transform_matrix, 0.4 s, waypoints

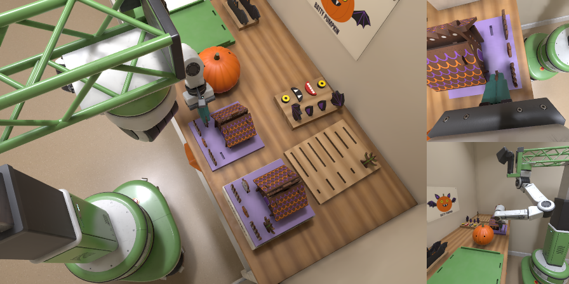R 515 125 76, 1 -42 -91, -100 -2 0, 5. Base. Camera 331 -334 1076, 16 33 -93, 90 -43 0
matrix: 0.013 -1.000 0.008 0.515 -0.908 -0.015 -0.420 0.125 0.420 -0.002 -0.908 0.076; gripper: 0.005
base: 0.000 0.000 0.000

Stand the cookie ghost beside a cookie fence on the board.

matrix: 0.013 -1.000 0.008 0.514 -0.908 -0.015 -0.419 0.124 0.419 -0.002 -0.908 0.066; gripper: 0.003
